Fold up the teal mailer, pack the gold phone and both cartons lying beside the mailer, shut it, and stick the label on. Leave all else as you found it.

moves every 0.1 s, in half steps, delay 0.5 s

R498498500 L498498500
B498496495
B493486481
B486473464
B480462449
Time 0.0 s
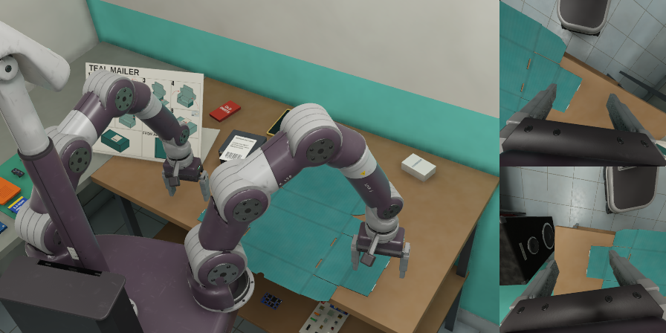C543 R543787457501600500404501529094e506671446 L424800542500600500405500530094e402685510

B476455440
B475453437
B476456441
B480463450
B487474465
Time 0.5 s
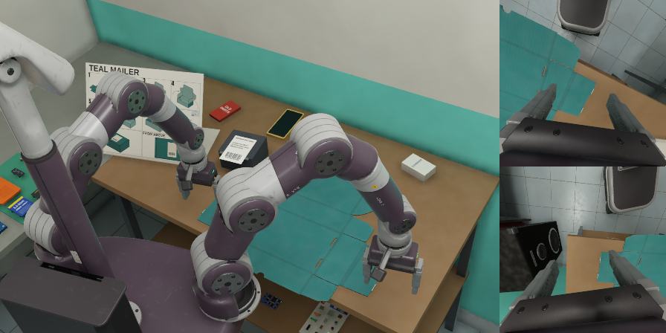C543 R553787436501600500408501539094e516671427 L443800532500600500408500539094e419685501

B494488483
R494496507
L494502507
hold
hold
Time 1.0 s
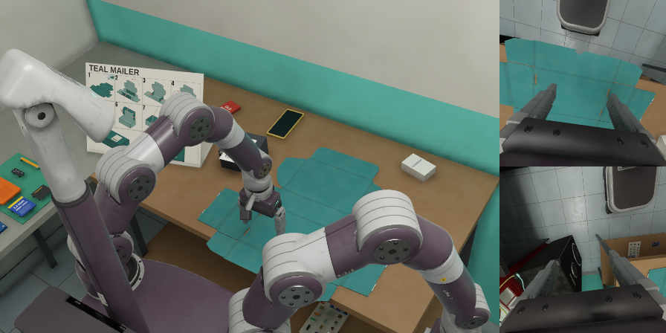C543 R568787390500600500417500555094e528671393 L478800505500600501417499556094e445685483

hold
hold
hold
hold
hold
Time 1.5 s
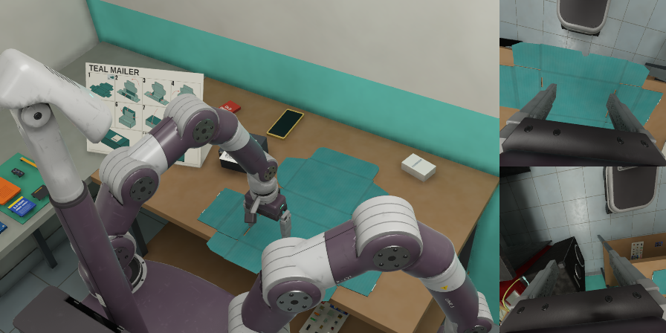C543 R568787387501600500418501557094e529671387 L480800503500600500418500557094e450685480

R479502541498506498500 L502506519496492499500
R458506581499512496500 L509514537495480497497
R450506600497514493500 L507516542491470496500
R450506600499514494488 L507512534487462493500
R451506598499514494500 L508510528487458493500
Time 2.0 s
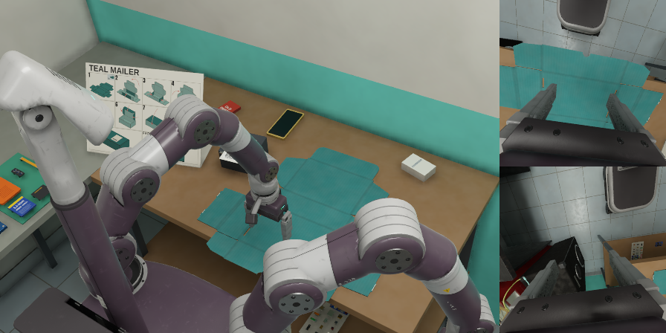C543 R568787387501600500418501557094e529671387 L480800503500600500418500557094e450685480

R451508596499514496486 L509508526487458493497
R451508596501514496500 L508508528487460493500
R449508598501514494486 L508510530487458493500
R445510595501514494500 L508510532487458493500
R440514592501514496486 L508508532487460493497
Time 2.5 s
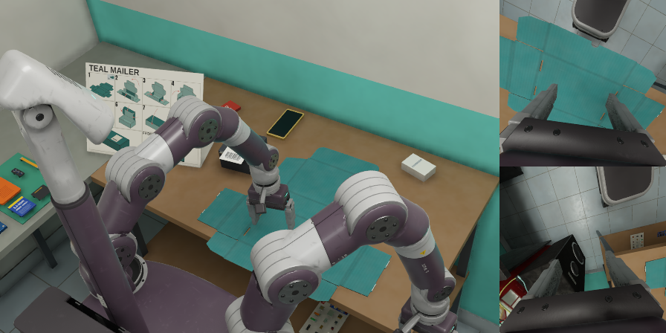C543 R558789410505600497425506565082e524670400 L482804512504600492406507534091e449691486

R435518586499514496500 L508508530485460493500
R430522579499514494486 L508510530485458493500
R424526572501514494500 L510512531487458493500
R417530564501514496486 L510514529487458493500
R413534555501512496500 L511516525487458493500
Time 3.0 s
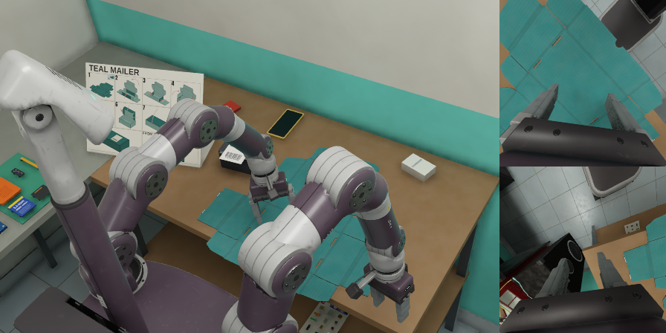C543 R544792436510599495435511575041e516672417 L485807520515597483401514494085e447698494

R410536549501512496488 L512518523487458493496
R405540541499514496500 L514522519487458493500
R404540537499514496500 L515526515487458493500
R405542533501514496500 L514526513487458493500
R406542531501514496500 L512526513487462495500
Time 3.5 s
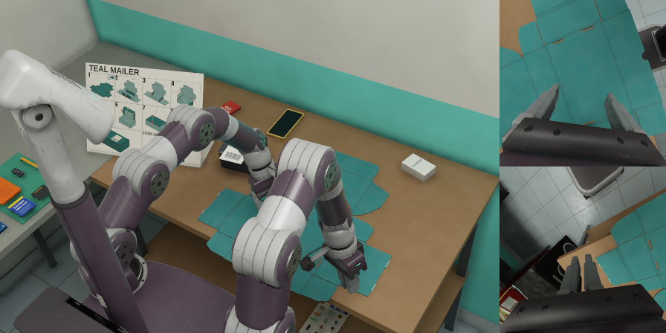C543 R521800458515598491447515583011e500681435 L489811530529593478415515450085e443708502

R406542531501514496500 L511534508485476503500
R408544532503512495500 L509538506483492511500
R432560522512506490500 L504534503488500508500
R460574514523500486500 L500526500
R482574508528498483500 L498518498
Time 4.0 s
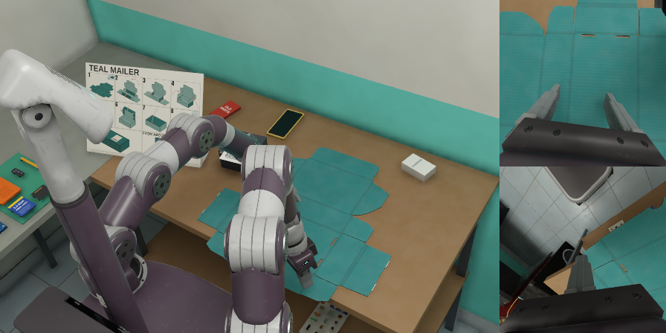C543 R496812468519597488459519589000e482692447 L492818535542588480441510420081e441718506

R492564507530496484500 L499516494
R499538506520496492500 L499518494
L499518494500500502500
hold
R502500502502500500500
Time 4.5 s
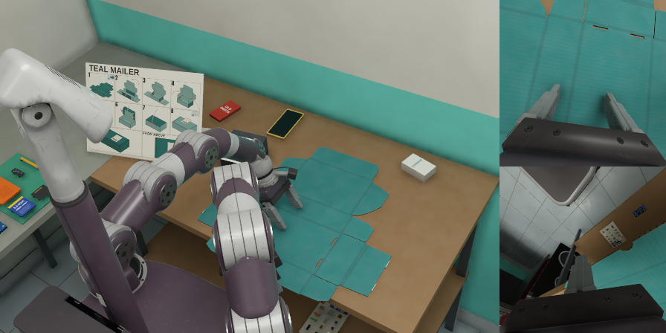C543 R480827474528596497465513593000e469705450 L494826536539588473443500418080e442730507

hold
hold
hold
hold
hold
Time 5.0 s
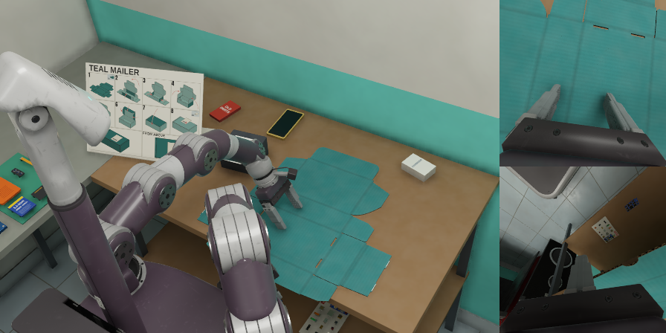C543 R480834475533594508464505593000e466715446 L494826536539588474444500417081e442731507

R502500500
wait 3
R507498514500504500500
R512496529500508500500 L499520494
R511492527504514501500
R506486518503522505500
R505476515499526512500
R503468517496526520500
R504462521495526523500
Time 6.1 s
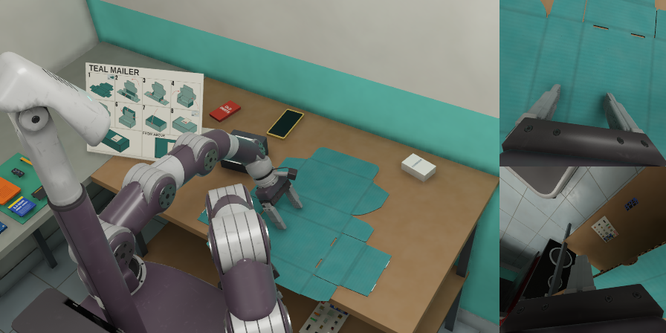C543 R481834477533594507466504594000e467715448 L494826536539588474444500417081e442731507

R505458524499526526500
R508456528500526529500
R511458533502526529500
R513462535506526528500
R516464538509526526500
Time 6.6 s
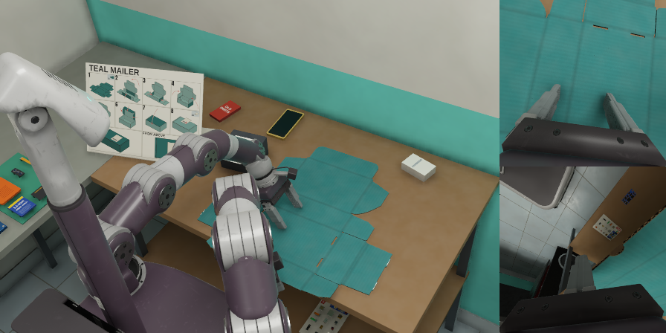C543 R482828480524597499487505599000e472708452 L494826537540588474445501417080e442731507

R524470544511526527500
R529476547513528525500
R531486549516528522500
R529492549516526522500
R527500545512528521500
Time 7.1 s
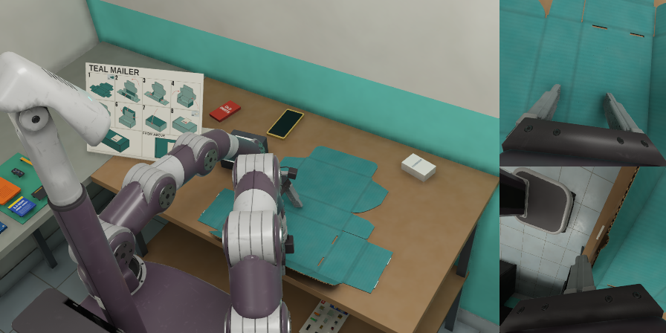C543 R484818485500600496509504600000e482701453 L494826537540588475445501417080e442731507

R528506543510528520500
R526512540510526520500
R525518536512524519500
R522526531509520516500
R519530526505516513500
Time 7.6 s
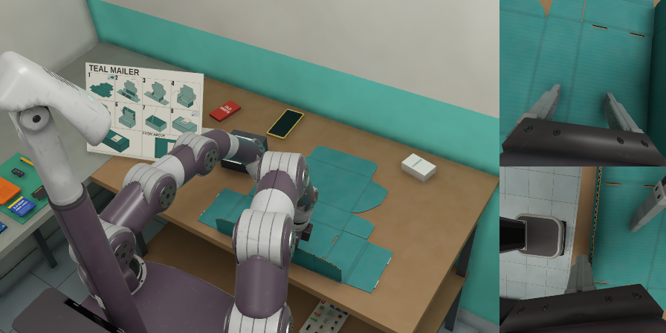C543 R490813497478597510533498595000e494701452 L494826537540588474445501416080e442731507

R516534522503510507500
R514542521 L496520489
R513544517
R511544515
R505504507500500500510 L505506507
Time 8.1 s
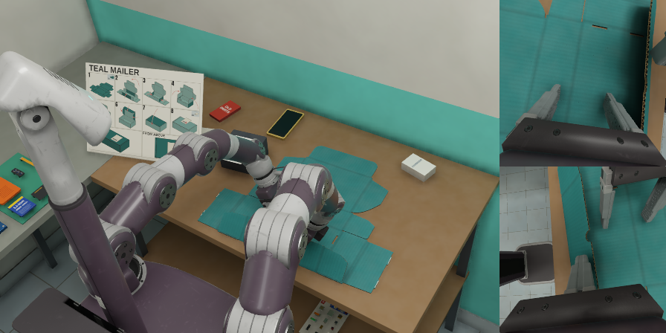C543 R496817507463590524553499585000e503711452 L494826537540588475445501416080e442731507

R503502505498500500505 L505506507500500502500
R503506507500500500500 L504506503
L501506496500500500500
hold
L499506496500500500489
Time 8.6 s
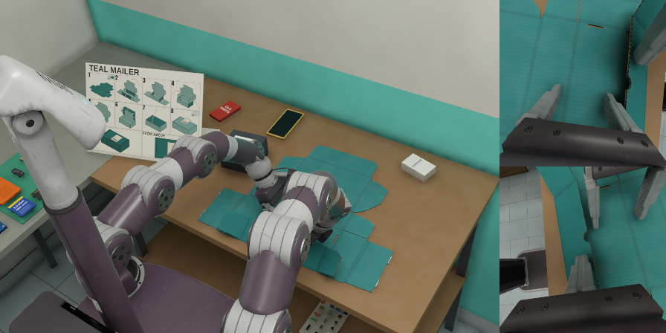C543 R498820509460588526556501583000e505717453 L493826536539588474444501417080e442733507

R500512500498496498500
R502518502499492496500 L499508496
R503524505 L501516496
R503528505500496498500 L501526496
R503532505
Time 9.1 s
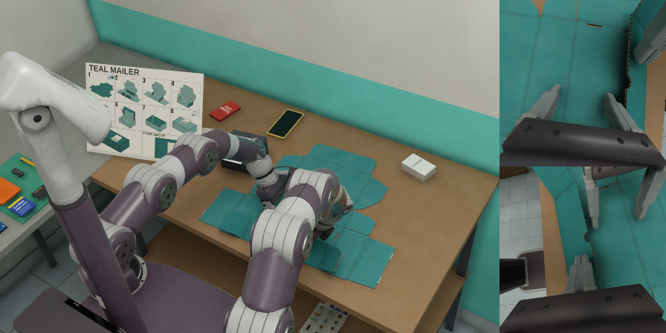C543 R499819510459588526556501583000e505716453 L494826537539588474444500417080e442732507

R501532504
hold
R500524502
hold
hold
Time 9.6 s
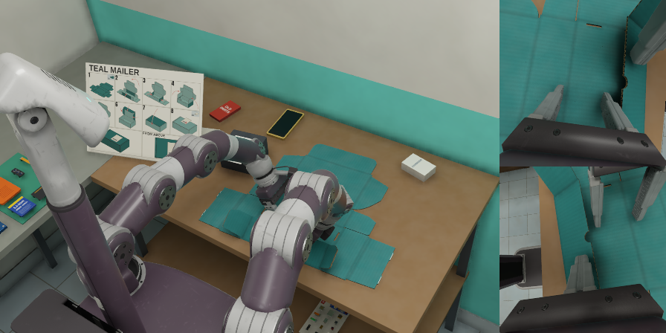C543 R499821511460588525552499585000e505720454 L494826537539588474444501417070e442733507

hold
R500518500496504499500
R496500497491512492500
R490478488486520487500
R486460470485524485500 L499526496
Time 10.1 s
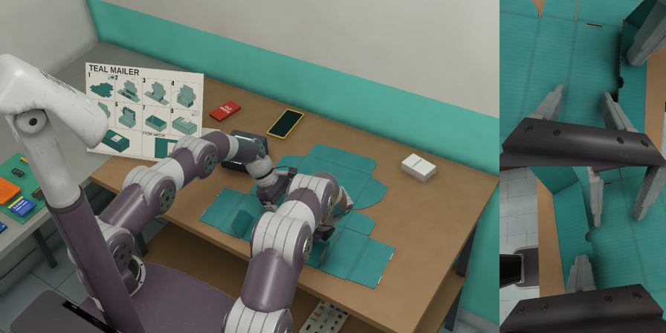C543 R499822511460588525552499585000e505720454 L494826537539588474444501417070e442733507

R481454453485526485500
R473466435485526485500
R470480428485524485500 L497516495500500502500
R494484441486518487500 L485480495501496504500
R519482457488516489500 L471438492504488509500
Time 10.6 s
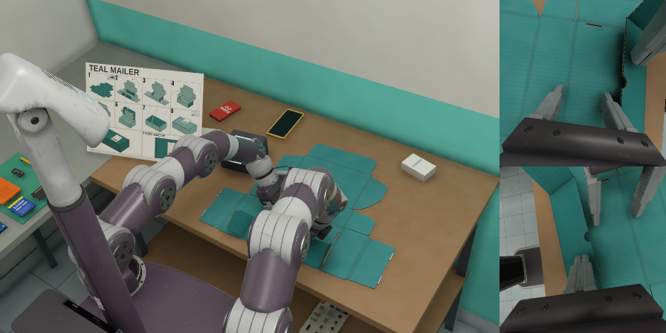C543 R498818509469592523561501579000e501710454 L494826537540588474444500417070e442733507

R530478463489514492500 L465408493507480516500
R531478461492514490521 L456410485508474522497
R534484462492514490500 L441432479509470524500
R538490465490514490527 L424456474509470524496
R539492469490514490500 L414478472507470524500
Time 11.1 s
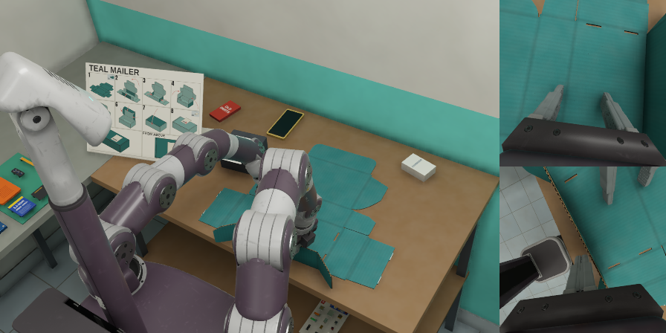C543 R494811495485597518576500566000e494696449 L492825537539589474445499416069e442729507

R539496469492514490507 L410490469507470524496
R540498467492516490500 L409494467509470524500
R537502469492514490500 L407496464509472524497
R530518474 L407500464507474524500
R522536482496502497500 L410514469506478520500
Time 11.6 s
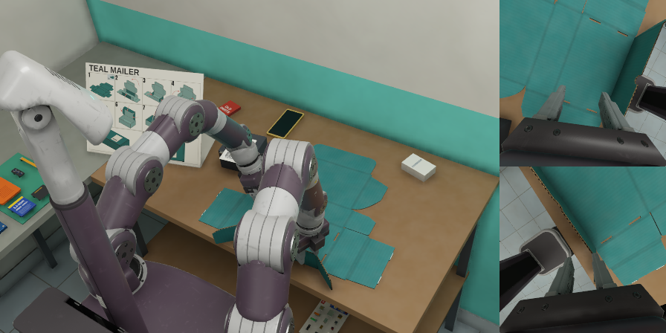C543 R503806486495599511584498555047e496689447 L478806533527596490468499405063e438698501

R512548490 L430550475504488511500
R503548496 L451576480
R498528500 L472552488
L489516494500500502497
R499498496
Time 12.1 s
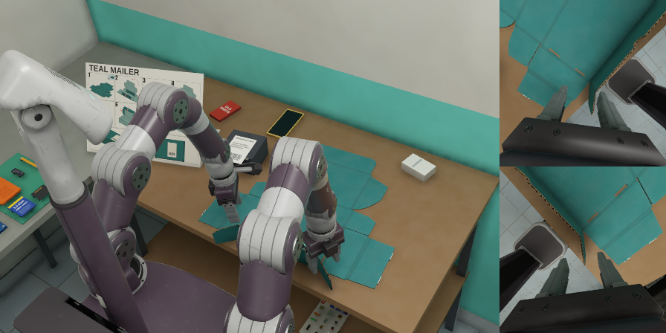C543 R513808479503600505589495545054e500688446 L454805525508600502495503400056e433686496

hold
hold
hold
hold
hold
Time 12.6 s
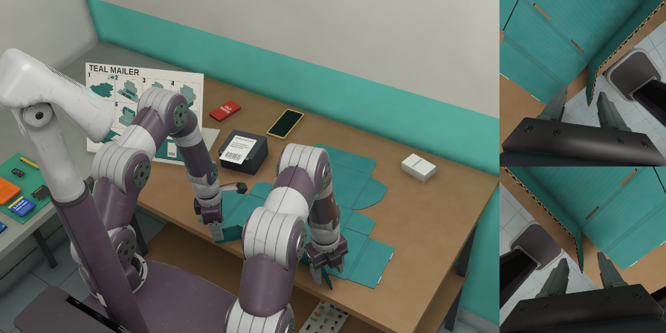C543 R515817478503600504589496545054e502695449 L443816522503600503501503400053e431693500

R499498496
R497498495 L499496496
hold
hold
R500498498500502500466 L500500498502498500467
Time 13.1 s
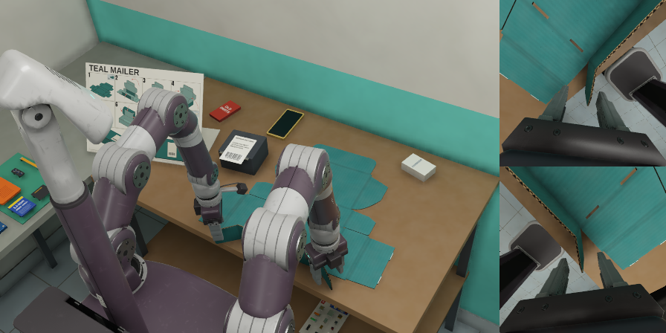C543 R515817478503600504589495545054e502695449 L443816521503600503501503400053e431693500

R502502500502508500500 L502504492502492498500
R502504500502512502460 L501506486502488498460
R500502498502510502480 L500504490500490500479
L501500496500496500500
hold
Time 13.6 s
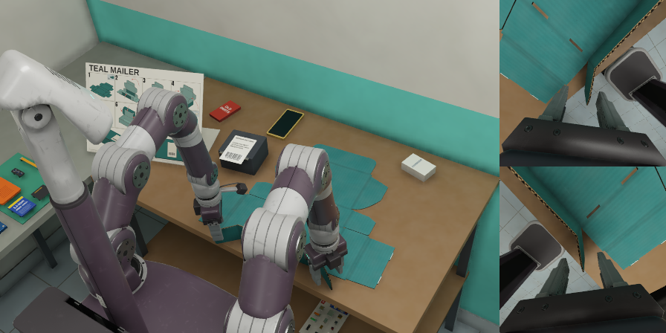C543 R514816477503600504589495545054e502695449 L443816521503600504501504400053e431693500

hold
hold
R502502498500494500500 L500498500500504500500
R513502505500468500500 L499498512500530502500
R524500513498440500500 L502498527500560502500
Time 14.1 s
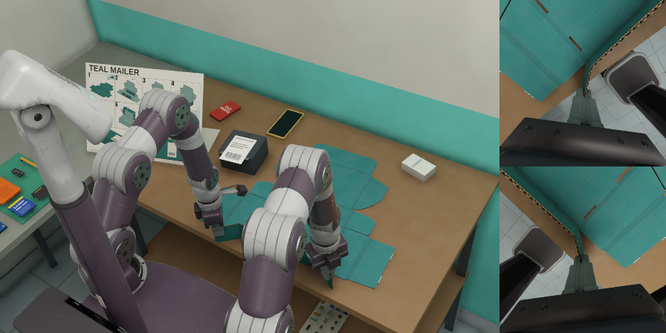C543 R515817478503600505592496538002e502696449 L443817520503600505508505400002e432693500

R526500520498428498500 L508498532502572502500
R526502524500426498500 L513496533502574502500
R521502529500424498500 L516496530502574502500
R516502530500424500500 L521496527502574500500
R511502533500426500500 L526498524502574500500
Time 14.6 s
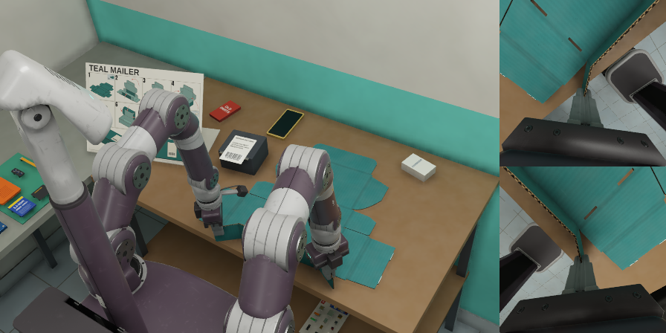C543 R517817479503600504585495553002e504696449 L443817522502600505491505401002e432694501

R507502534500426498500 L530498521504574501500
R501502535502424498500 L533496517504574501500
R497500534500424498500 L534496513506574501500
R491500535501424496500 L535498507506574501500
R487500534501426496500 L536498503506574501500
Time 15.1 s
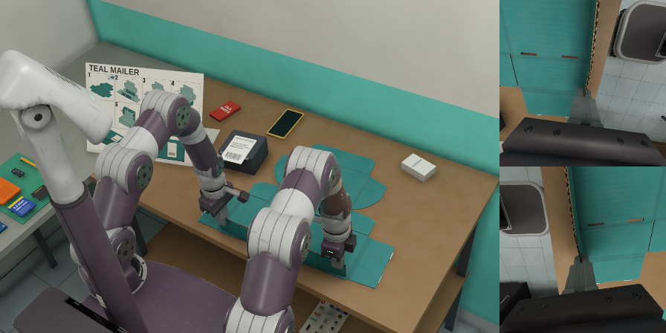C543 R523816487503600503530496595002e506700451 L447817530502600504429504430002e433696503

R481502531500426498500 L537496500506574501500
R478502526498424498500 L536496493505572503500
R473502523498424498500 L533498487504572503500
R470502518498424498500 L532500484504574501500
R467502513498424498500 L529498479504574501500
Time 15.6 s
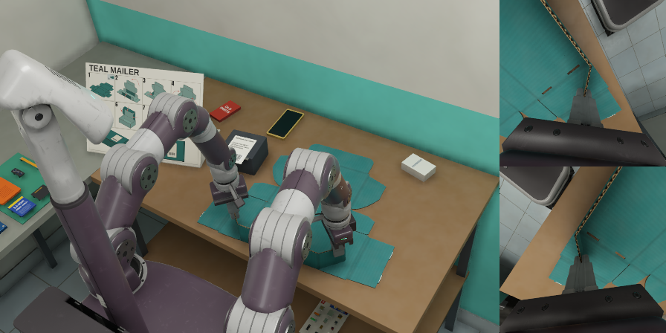C543 R522816496503600504460497592002e504703454 L456816534503600503400503494002e437699502

R465502509498424498500 L525498477504574501500
R465504503496424497500 L522498472504574501500
R464504498496424497500 L519498469504576503500
R463504492496424497500 L513498468504576503500
R464504486496424497500 L507498465504574503500
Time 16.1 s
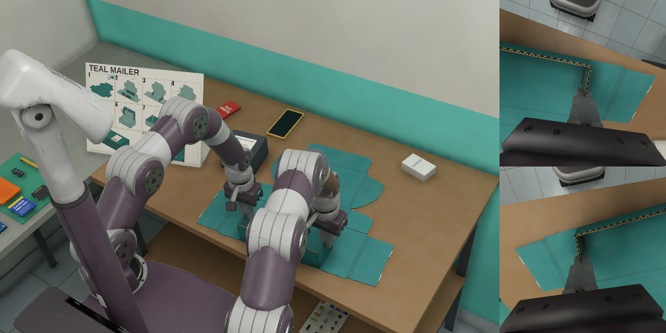C543 R516815503503600505413500550002e500705456 L465816532502600504416500554002e442700499

R467504481496424497500 L502498464504574503500
R468506475495422497500 L496500462503576505500
R474506470495422497500 L489500463501574504500
R478506469495428497500 L487498467501570504500
R488504477495454497500 L488498477502548502500
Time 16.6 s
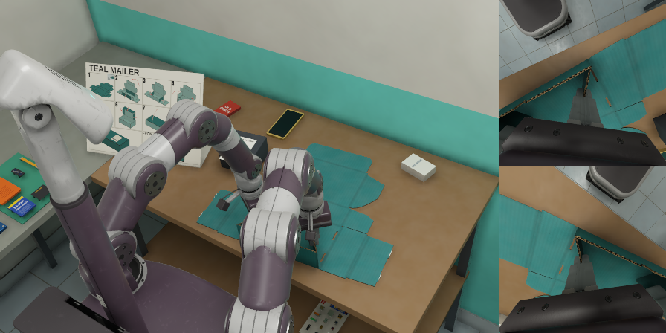C543 R506815505503600506403504475002e493704458 L471816524503600505478496598002e447699494

hold
R499504494
hold
hold
R501504496498498500500 L498498500500502500500
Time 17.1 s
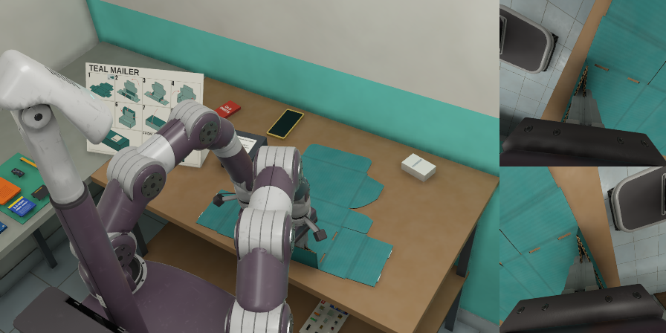C543 R499816500502600506435506424004e490701457 L470817515503600505537494593006e448697491

R511504506500526502500 L503498513500472498500
R523502517500558502500 L508498528498440498500
R530502521502574502500 L506498540498424498500
R536502516502578502500 L499496543501418496500
R539502510502578502500 L492496539501418496500
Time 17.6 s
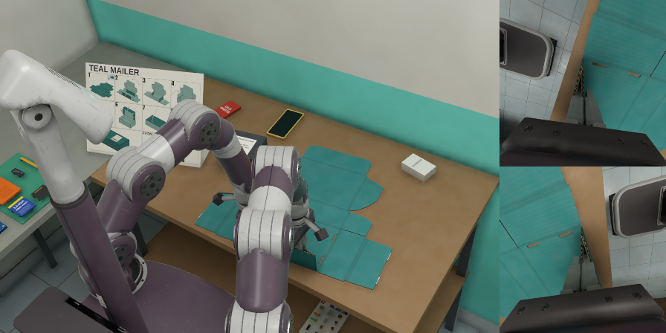C543 R498816499503600505439506421006e490701457 L470817514503600505543494590007e448696491

R540502504502578502500 L486496538499418496500
R541502498502580502500 L482498537499418496500
R542502493504580503500 L478496534501420496500
R540502486504578501500 L473496529501420496500
R536502483502574500500 L473498523501424496500
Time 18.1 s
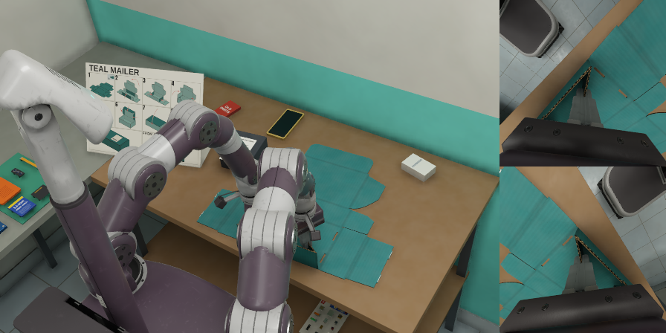C543 R504816504502600505408504462002e493704458 L471816521503600504491496600002e447698493

R529502479502548500500 L488498508500454498500
R521502478500518500500 L510498492
R523502468500504500500 L525498479502502500500
R529502457500504500500 L535498471502504500500
R532502454500506500500 L538498467502506498500
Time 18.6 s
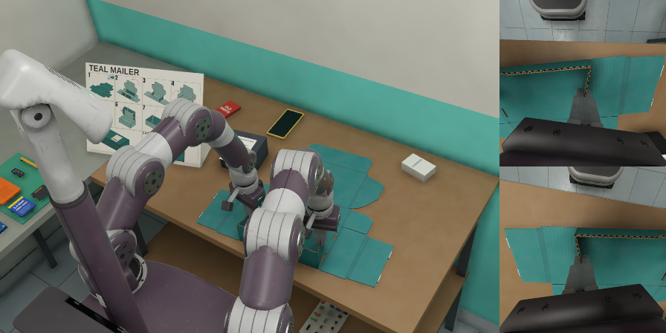C543 R514815504502600505407500536002e499706457 L466816531503600504425500566002e442700498

R532502456498506500500 L538498467502506498500
R524502464 L530498476
R516502475498502500520 L520498484500502498520
R507502485 L510498492
hold
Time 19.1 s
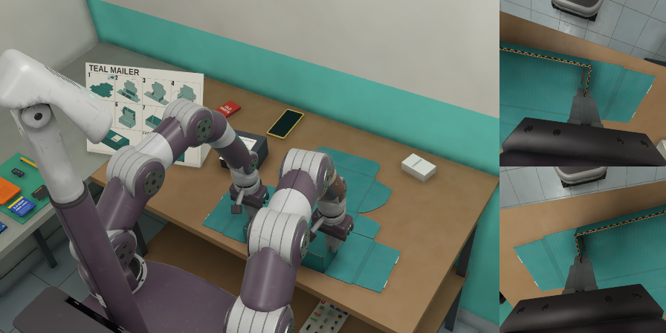C543 R521815497502600505418499557002e504703454 L469816529502600504414500551002e444700497

hold
R498494498 L498496500
R498478498 L498478500
R503458496 L496458501
R526446483500500500503 L474446515500502502503
